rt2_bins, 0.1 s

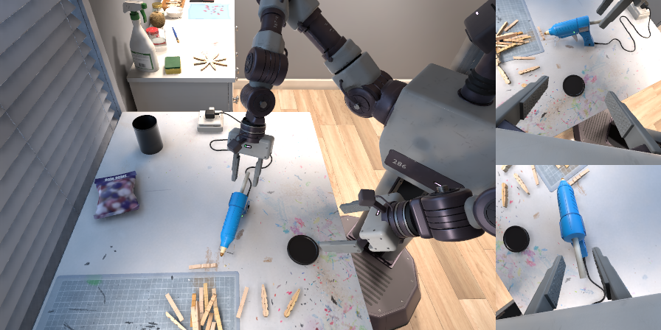R 412 -341 864, 34 16 -93, 43 -90 0, 48. L 398 -76 923, 11 -64 -76, -99 -17 0, 104. Camera 792 3 1484, -51 -45 -73, -68 73 3

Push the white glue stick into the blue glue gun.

0 125 126 138 129 128 128 39 128 128 128 128 128 128 0
